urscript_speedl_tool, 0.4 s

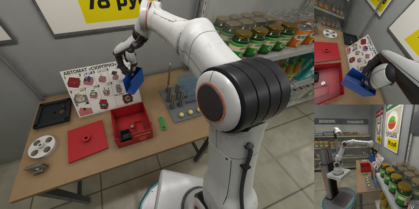R -141 422 565, 5 100 -1, -91 4 41, 0, tips 21 57 176, 33 76 178, 9 76 177, -14 60 79, -31 60 72. Base. Camera 722, 0 77 64, 100 0 0

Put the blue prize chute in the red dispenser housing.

speedl(in_tool([0.198, -0.068, 0.194, 0.05, -0.03, -0.87]), a=5)
rq_move(255)
set_thumb([0.000, 0.000, 0.000])
set_index([0.000, 0.000, 0.000])
set_middle([0.000, 0.000, 0.000])
set_ring([0.000, 0.000, 0.000])
set_little([0.000, 0.000, 0.000])
set_base([0.000, 0.000, 0.000])
